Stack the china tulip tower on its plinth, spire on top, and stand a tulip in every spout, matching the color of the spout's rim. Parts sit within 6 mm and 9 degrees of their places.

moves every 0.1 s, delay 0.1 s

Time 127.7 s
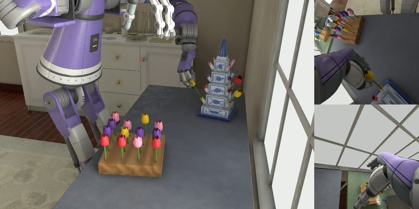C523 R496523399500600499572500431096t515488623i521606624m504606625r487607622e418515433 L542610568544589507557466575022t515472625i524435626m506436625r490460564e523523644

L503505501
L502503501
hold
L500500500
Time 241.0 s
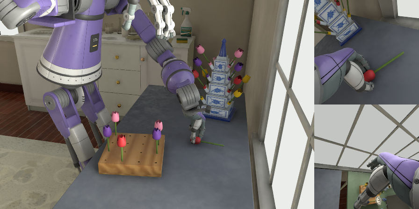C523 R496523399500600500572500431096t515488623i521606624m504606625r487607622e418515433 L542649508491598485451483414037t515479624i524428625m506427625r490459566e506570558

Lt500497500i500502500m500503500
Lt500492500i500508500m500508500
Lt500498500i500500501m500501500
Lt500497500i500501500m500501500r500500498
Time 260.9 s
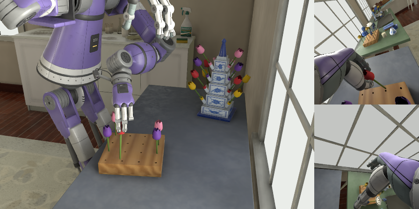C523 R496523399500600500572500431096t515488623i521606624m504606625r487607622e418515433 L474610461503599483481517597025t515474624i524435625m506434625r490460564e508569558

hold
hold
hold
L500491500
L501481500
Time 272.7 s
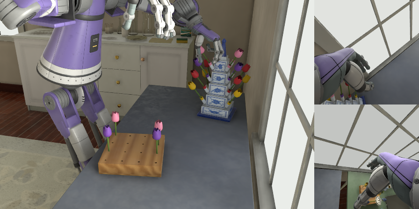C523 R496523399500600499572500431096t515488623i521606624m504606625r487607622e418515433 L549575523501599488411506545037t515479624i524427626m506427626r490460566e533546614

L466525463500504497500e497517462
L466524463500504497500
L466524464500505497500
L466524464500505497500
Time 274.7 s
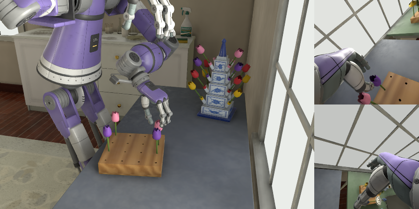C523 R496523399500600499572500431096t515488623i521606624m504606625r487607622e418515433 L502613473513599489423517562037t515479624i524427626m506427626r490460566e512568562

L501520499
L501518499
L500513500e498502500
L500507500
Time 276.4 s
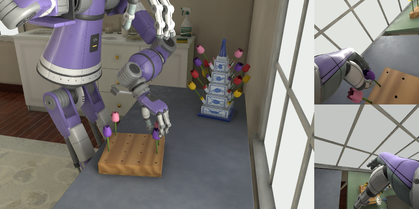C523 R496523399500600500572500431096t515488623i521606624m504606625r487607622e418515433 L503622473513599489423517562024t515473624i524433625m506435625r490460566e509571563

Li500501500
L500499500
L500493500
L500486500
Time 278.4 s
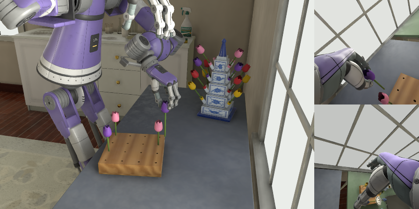C523 R496523399500600500572500431096t515488623i521606624m504606625r487607622e418515433 L512599483511599490419515556023t514473625i524433626m506435625r490460564e520564570

L533477537500493504500t501498499m500501500e517489534
L534477537501493503500e515488534
L534477536501492503500e513486533
L534476537500492504500e511484534
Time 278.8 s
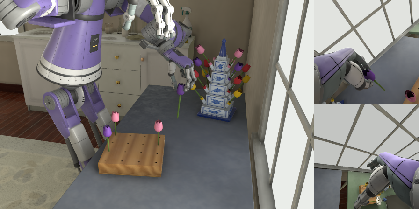C523 R496523399500600500572500431096t515488623i521606624m504606625r487607622e418515433 L526589499506599491412510547022t515473624i524434626m506436625r490460564e528559585

L533477537500492504500e509485534
L534476538501492504500e508483534
L533477537501493504500e506483532
L534475537500492504500e504482533
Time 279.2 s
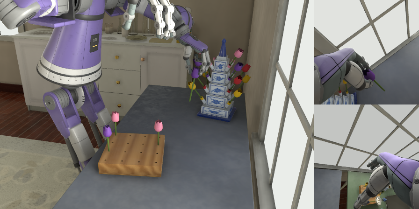C523 R496523399500600500572500431096t515488623i521606624m504606625r487607622e418515433 L540579515502600491407505537022t515472624i524434626m506436625r490460564e532552600

L533476537500492503500e502482531
L534476538500492503500e501481530
L534477537501492504500e499482528
L534476537500492504500e498482525
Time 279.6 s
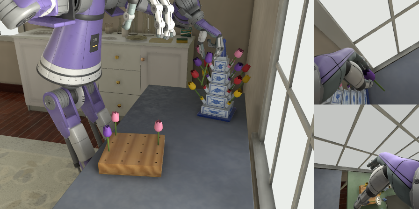C523 R496523399500600500572500431096t515488623i521606624m504606625r487607622e418515433 L555569531497600491403500526022t515472624i524434626m506436625r490460564e533544614

L534475538500492504500
L533478538501492504500
L534476537500492503500
L535480539500492503500
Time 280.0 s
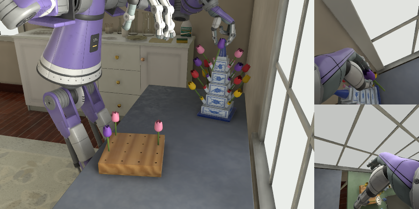C523 R496523399500600500572500431096t515488623i521606624m504606625r487607622e418515433 L569559546492599491401494514022t515472624i524435626m506436625r490460564e533537623

L535483539500492503500
L536486541500492504500
L537491541500492504500
L536499540501492504500
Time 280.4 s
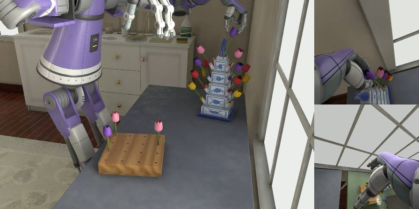C523 R496523399500600500572499431096t515488623i521606624m504606625r487607622e418515433 L584551563488599489401488502022t515472624i524435626m506436625r490460564e531532629

L536506541501491504500e499493504
L535515539500491503500
L532523537500492503500
L529530534501493503500
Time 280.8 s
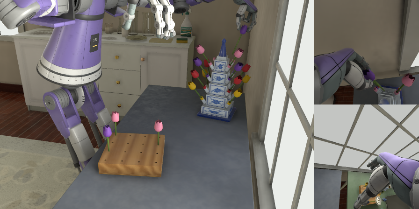C523 R496523399500600499572499431096t515488623i521606624m504606625r487607622e418515433 L599553580483598488402482490022t515472624i524435626m506436625r490460564e531529630

L525533529501494502500
L513532517500496501500
L501529506500497500500
L495522500
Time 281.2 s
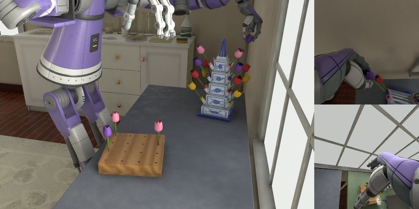C523 R496523399500600499572500431096t515488623i521606624m504606625r487607622e418515433 L609566592480597486404477482022t515472624i524435626m506436625r490460564e531532629

L494515497
L497507498
L499503499
hold
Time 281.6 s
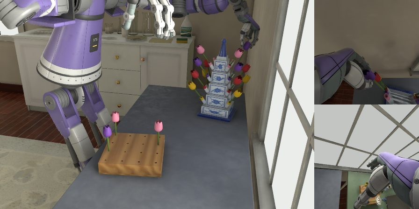C523 R496523399500600500572500431096t515488623i521606624m504606625r487607622e418515433 L608573591480597486404478481022t515472624i524435626m506436625r490460564e529535631

hold
L500501500
L500503500
L499505499
L498505499
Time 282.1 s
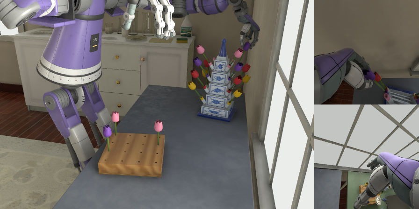C523 R496523399500600499572500431096t515488623i521606624m504606625r487607622e418515433 L607574591480597486404478481022t515472624i524435626m506436625r490460564e529536631

L498504499
L499503499
L499503499
L498503499
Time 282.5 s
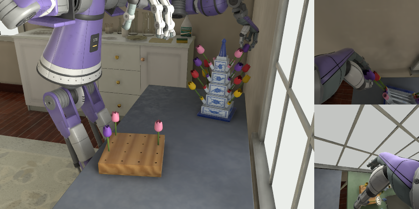C523 R496523399500600499572500431096t515488623i521606624m504606625r487607622e418515433 L607575591480597486404478481022t515472624i524435626m506436625r490460564e529536632

L498504500
L500504500
L501505500
L502505500
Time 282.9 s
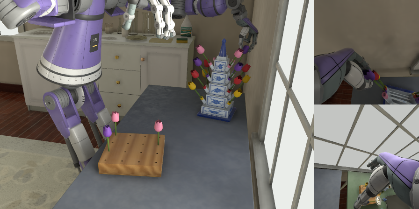C523 R496523399500600499572500431096t515488623i521606624m504606625r487607622e418515433 L606577591480597486404478481022t515472624i524435626m506436625r490460564e529537632

L503505501
L504504501
L504504501
L503504500
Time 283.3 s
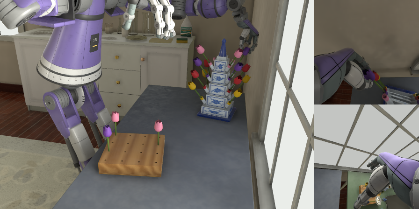C523 R496523399500600499572500431096t515488623i521606624m504606625r487607622e418515433 L607579591480597486404478481022t515472624i524435626m506436625r490460564e529537631

L502505500
L502506500
L501506500
L499505499
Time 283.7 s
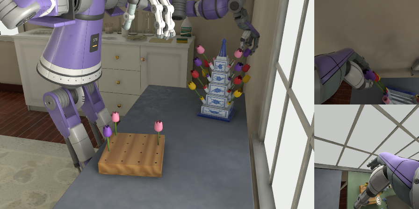C523 R496523399500600499572500431096t515488623i521606624m504606625r487607622e418515433 L609581591480597486404478481021t515472624i524435626m506436625r490460564e529538630

L497505499
L497505499
L497505499
L497504499
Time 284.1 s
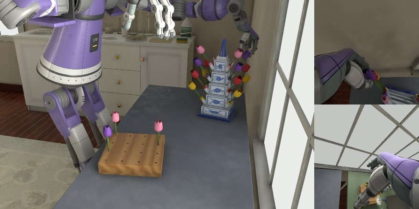C523 R496523399500600500572500431096t515488623i521606624m504606625r487607622e418515433 L608583591480597486404478481021t515472624i524435626m506436625r490460564e529539631

L498503500
hold
hold
hold
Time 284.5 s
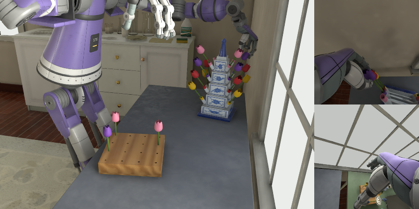C523 R496523399500600499572500431096t515488623i521606624m504606625r487607622e418515433 L607584591480597486404478481021t515472624i524435626m506436625r490460564e528539632

Li500501500
L500501499t499500500i500499500
Lt500501500m500499500
Lt500502500i500498500m500498500
Lt500503500i500498500m500497500
Lt500504500i500497500m500496500
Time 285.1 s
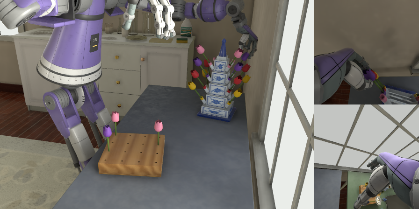C523 R496523399500600499572500431096t515488623i521606624m504606625r487607622e418515433 L607585590480597486404478481023t514472624i524433626m506435625r490460564e528540631

Lt500506500i500493499m500493500r500500501
Lt501504500i500495499
hold
Lr500500501
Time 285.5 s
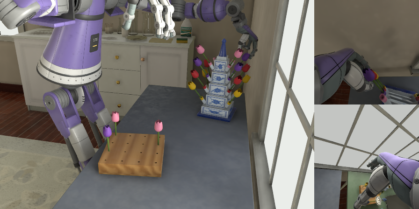C523 R496523399500600499572500431096t515488623i521606624m504606625r487607622e418515433 L607585590480597486404478481035t515478624i524427625m506428625r490460565e528540631

hold
Lt500501500
L501496501
L505489503
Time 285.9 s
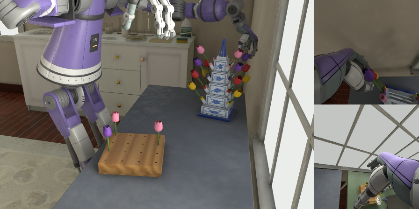C523 R496523399500600499572500431096t515488623i521606624m504606625r487607622e418515433 L607585590480597486404478481037t515479624i524427625m506427625r490460566e528540631

L510478504e507488495
L513466504500501500500
L510457500500502499500
L501451492500504498500
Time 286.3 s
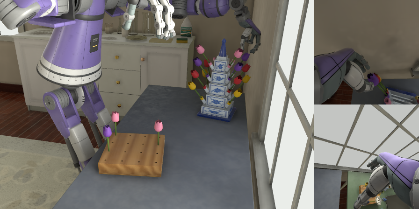C523 R496523399500600500572500431096t515488623i521606624m504606625r487607622e418515433 L610576592480597486404478481037t515479624i524427625m506427625r490460566e530535629

L489455483501505498500
L478461475500507497500
L469471469500508496500
L463480465500508496500
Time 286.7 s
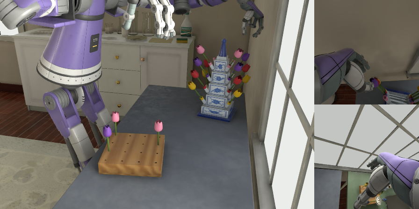C523 R496523399500600499572500431096t515488623i521606624m504606625r487607622e418515433 L607557585483598488402481488037t515479624i524427625m506427625r490460566e532530629

L461491463500508497500e497501506
L460500461500509497500e497503504
L462508462500509497500
L461514462500509497500
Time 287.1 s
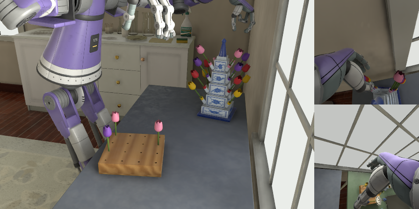C523 R496523399500600500572500431096t515488623i521606624m504606625r487607622e418515433 L591552571488599490401488500037t515479624i524427625m506427625r490460566e530531631

L462519464500508497500
L464521465499508497500
L465523465499508497500
L464524465500508497500
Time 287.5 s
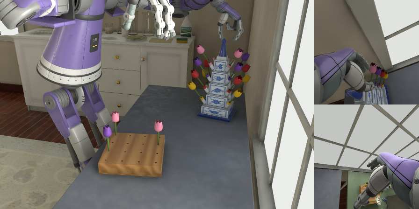C523 R496523399500600500572500431096t515488623i521606624m504606625r487607622e418515433 L575559555492599491401493512037t515479624i524427625m506427625r490460566e530536630

L464524466500508496500e502514486
L465524466500508496500
L464525465500508497500
L464525465500508497500
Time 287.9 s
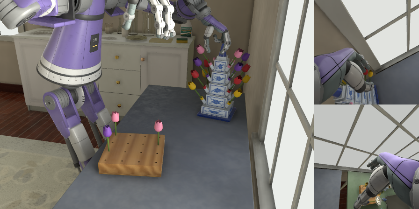C523 R496523399500600499572500431096t515488623i521606624m504606625r487607622e418515433 L560569541497600492403499524037t515479624i524427625m506427625r490460566e531543623

L464525466500508496500
L464524466500508496500
L464524466500508497500e498519471
L465524467500508497500e496518470
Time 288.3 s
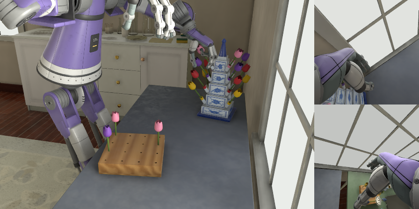C523 R496523399500600499572500431096t515488623i521606624m504606625r487607622e418515433 L544580526502600492406505535037t515479624i524427625m506427625r490460566e531552612

L464525466500508496500e494519468
L464525466500508496500e492519467
L465524466499508496500e490518468
L465524466499508497500e487517468
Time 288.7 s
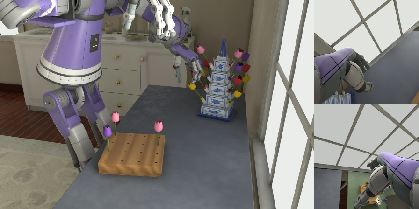C523 R496523399500600499572500431096t515488623i521606624m504606625r487607622e418515433 L529590512506599492412509546037t515479624i524427625m506427625r490460566e528560598

L464524466500508497500e485516467
L464524466500508496500e484515466
L466525469500507496500e483514469
L470526471500507497500e483512473
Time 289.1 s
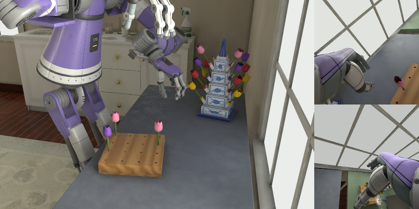C523 R496523399500600499572500431096t515488623i521606624m504606625r487607622e418515433 L514600497511599491418514556037t515479624i524427625m506427625r490460566e522567583

L478523478500505498500
L488520488499503499500
L495514495
hold
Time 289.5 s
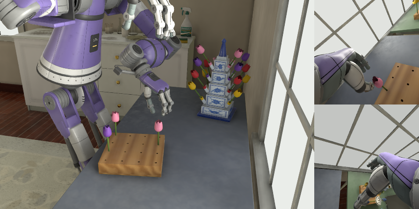C523 R496523399500600499572500431096t515488623i521606624m504606625r487607622e418515433 L504610488514599490423517562037t515479624i524427625m506427625r490460566e515571575

hold
hold
L500500500
L500501500
L500506500
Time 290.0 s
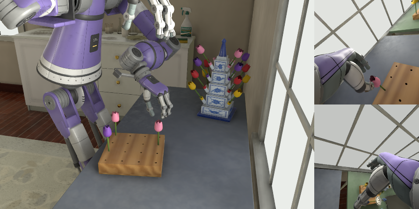C523 R496523399500600499572500431096t515488623i521606624m504606625r487607622e418515433 L504612488514598489423517562037t515479624i524427625m506427625r490460566e515572575

L500512500
L501517500
L501520499
L501518499e497503500
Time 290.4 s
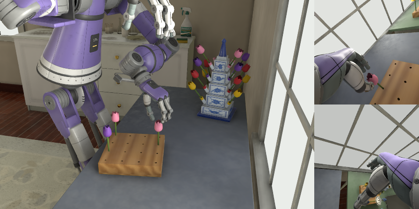C523 R496523399500600500572500431096t515488623i521606624m504606625r487607622e418515433 L504617487513598489423517562037t515479624i524427625m506427625r490460566e514573576

L500513500
L501507500
hold
hold
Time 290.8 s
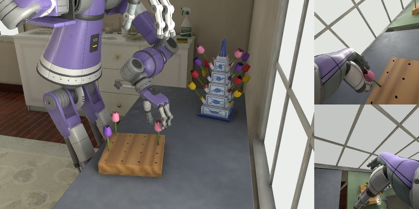C523 R496523399500600499572500431096t515488623i521606624m504606625r487607622e418515433 L504622487514598489423517562037t515479624i524427625m506427625r490460566e512574576

Lt500499500i500502500m500503500
Lt500493500i500508500m500508500
Lt500498500i500503500m500502500
Li499500500r500500499
Lt500501500i500501500m500502500r500500501
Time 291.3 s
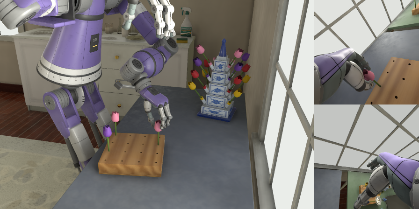C523 R496523399500600499572500431096t515488623i521606624m504606625r487607622e418515433 L504622487513598489423517562029t515476624i524432625m506432625r490460566e512574576

Lt500497500i500504500m500505500r500500501
Lr500500501
Lt500497501i500504500m500504500
Lt500501500i499500500m500501500
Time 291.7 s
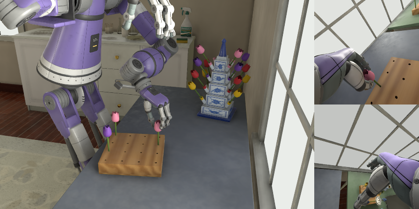C523 R496523399500600499572500431096t515488623i521606624m504606625r487607622e418515433 L504622487513598489423517562025t515474624i524434625m506435625r490460567e512574576

Lt500500499i500499500r500500499
Lt500499500r500500498
Lt500498500i500502500m500502499
Li500502500
Lt500498500r500500499
L500499500
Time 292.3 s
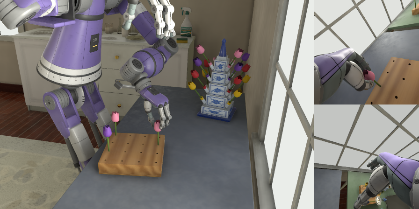C523 R496523399500600499572500431096t515488623i521606624m504606625r487607622e418515433 L504622487513598489423517562024t515475624i524435625m506436625r490460565e512574576

L500494500m500501500
L500486500
L500478500
L500474500e508491496
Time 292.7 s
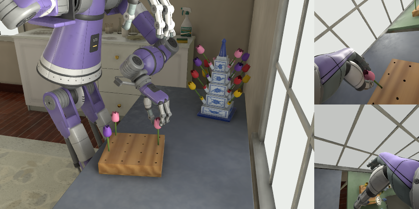C523 R496523399500600500572500431096t515488623i521606624m504606625r487607622e418515433 L504618487513598489423517562024t515475625i524435625m507436625r490460564e513574576

L500476500
L500483500
L499492500
hold
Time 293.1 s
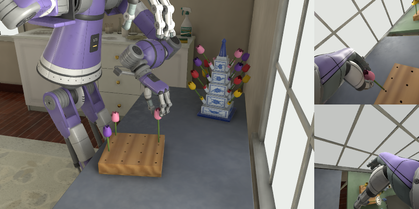C523 R496523399500600500572500431096t515488623i521606624m504606625r487607622e418515433 L504609487513598489423517562024t515474625i524435625m507436625r490460564e516571575

hold
Lt500498500i500501500m500502500
L500499500
L500491500
L501481500
